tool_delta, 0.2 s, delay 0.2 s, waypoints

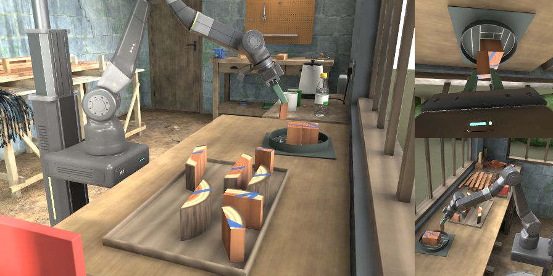R 262 229 1201, 53 85 -6, 10 1 100, 28. Base. Camera 402, 0 29 96, 100 0 0

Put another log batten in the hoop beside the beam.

R497555516509495514472 B500500500
